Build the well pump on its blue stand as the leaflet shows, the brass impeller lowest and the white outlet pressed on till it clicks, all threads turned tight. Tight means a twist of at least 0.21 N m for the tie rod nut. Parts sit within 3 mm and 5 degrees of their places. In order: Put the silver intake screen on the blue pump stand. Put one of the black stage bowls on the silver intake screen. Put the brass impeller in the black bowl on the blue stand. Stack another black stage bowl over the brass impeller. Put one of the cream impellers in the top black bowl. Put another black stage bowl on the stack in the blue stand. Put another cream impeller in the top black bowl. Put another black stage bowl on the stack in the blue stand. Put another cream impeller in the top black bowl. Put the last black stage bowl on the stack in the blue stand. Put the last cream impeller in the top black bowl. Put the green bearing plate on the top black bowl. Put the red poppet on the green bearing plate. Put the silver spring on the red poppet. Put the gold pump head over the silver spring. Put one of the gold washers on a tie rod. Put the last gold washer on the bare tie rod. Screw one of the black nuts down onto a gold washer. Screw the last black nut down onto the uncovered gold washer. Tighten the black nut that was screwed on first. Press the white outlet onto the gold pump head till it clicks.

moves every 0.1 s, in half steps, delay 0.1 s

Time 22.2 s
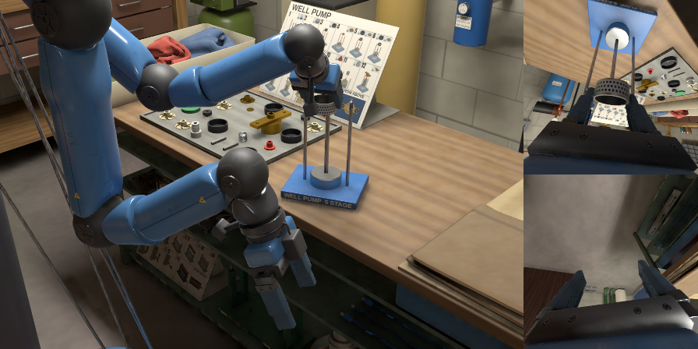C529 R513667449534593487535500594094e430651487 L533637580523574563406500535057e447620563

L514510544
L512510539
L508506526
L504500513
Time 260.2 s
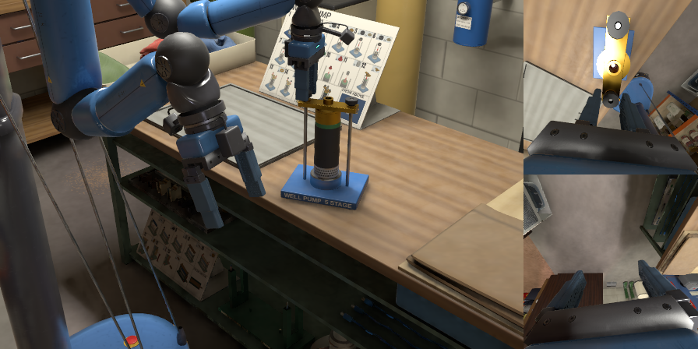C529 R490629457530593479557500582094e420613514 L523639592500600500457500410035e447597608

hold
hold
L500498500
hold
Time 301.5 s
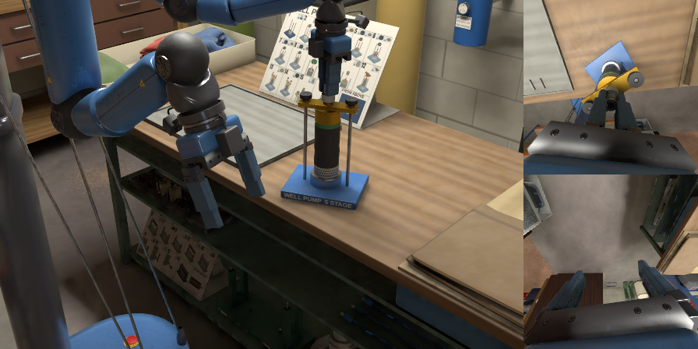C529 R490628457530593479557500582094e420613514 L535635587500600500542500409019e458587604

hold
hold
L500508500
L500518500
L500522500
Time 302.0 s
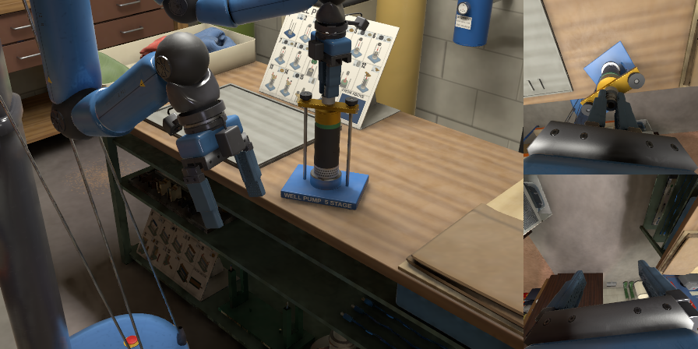C529 R490628457530593479557500582094e420613514 L535636587500600500542500409019e458587604

L500526500
L502528501
hold
hold
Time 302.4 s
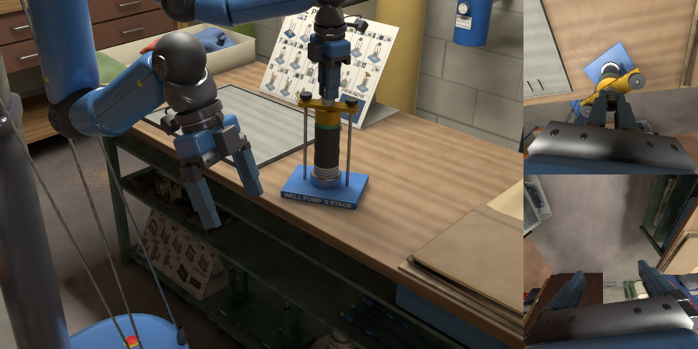C529 R489628457530593479557500582094e420613515 L535637587501600500542500409019e458587604

L502516501
L502508501
L502500501
L502494501
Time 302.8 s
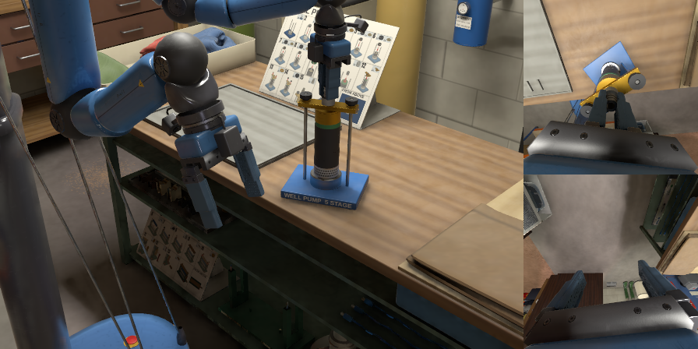C529 R490628457530593479557500582094e420613515 L535637587501600500542500409019e458587604

L502492501
hold
hold
L500498500500500500500
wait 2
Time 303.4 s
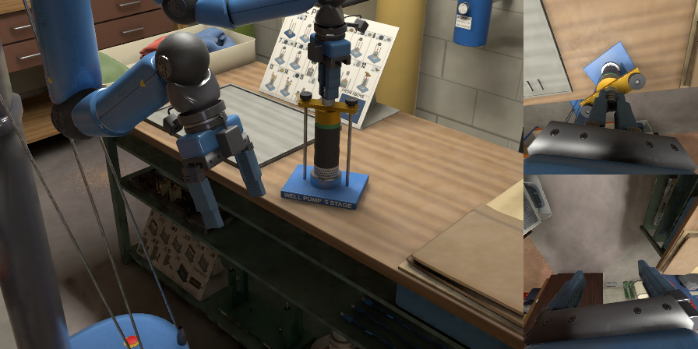C529 R490628457530593479557500582094e420613514 L535637587501600500542500409019e457588604

hold
L500500500
hold
hold
hold
L500500500500500500512
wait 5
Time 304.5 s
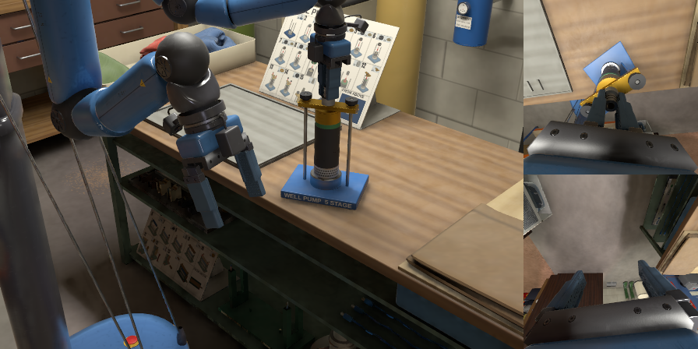C529 R490628457530593479557500582094e420613514 L535637587501600500542500409031e458588604

L500496500
L499480502499500502500
L500464500
L501452498
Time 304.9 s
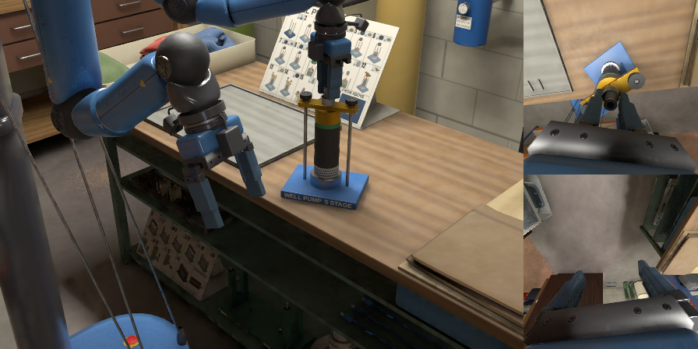C529 R490628457530593479557500582094e420613514 L535634587500600500542500409031e458587604

L496452491500500500529
L488468471
L480488449
L470502427
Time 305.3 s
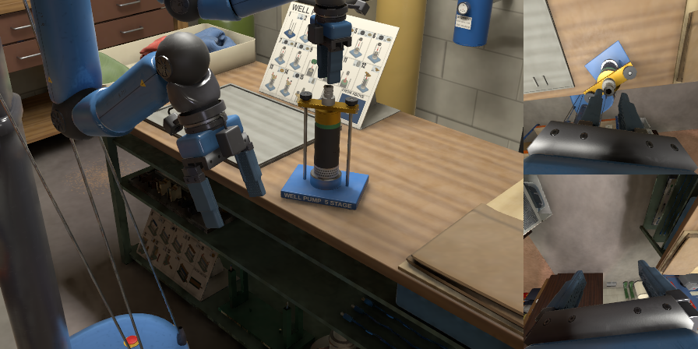C529 R490628457530593479557500582094e420613514 L534626584500600500543500409031e459586603

L463506413
L460508406
L460508406
L463510413
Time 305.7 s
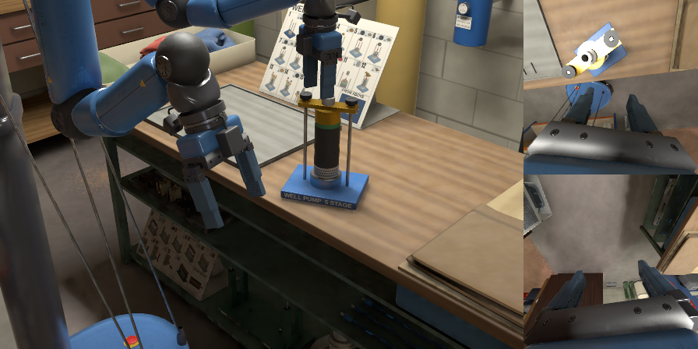C529 R490628457530593479557500582094e420613514 L526628564500600500542500409060e454588593

L468508423
L477502443
L485498467
L494498487
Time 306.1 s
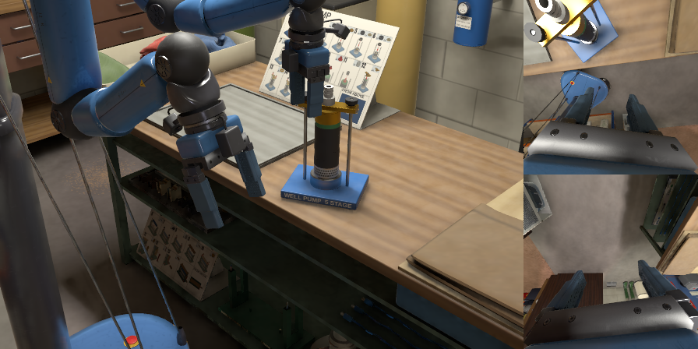C529 R490628457530593479557500582094e420613514 L520629550500600500542500409060e452587587

L498498496
hold
hold
hold
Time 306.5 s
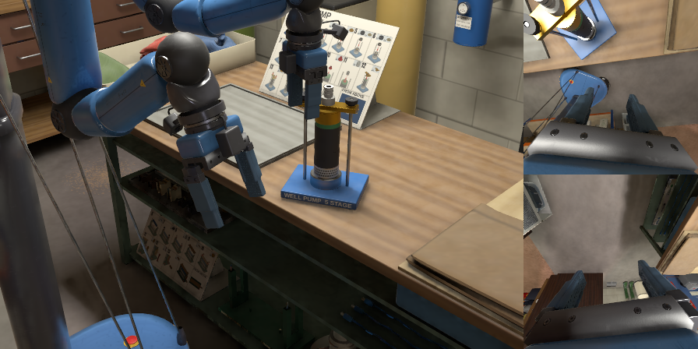C529 R490628457530593479557500582094e420613514 L519629548500600500542500409060e451587586

hold
hold
hold
hold
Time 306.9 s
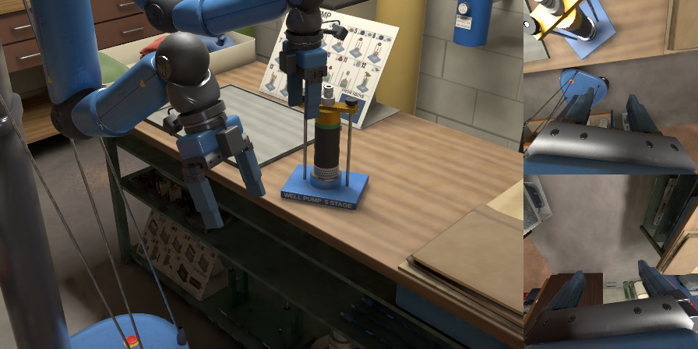C529 R490628457530593479557500582094e420613514 L519629548500600500542500409060e451587587

hold
hold
hold
hold
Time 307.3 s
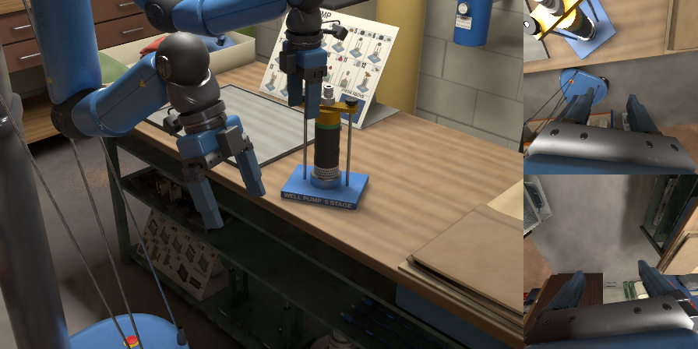C529 R490628457530593479557500582094e420613514 L519629548500600500542500409060e451587587

done
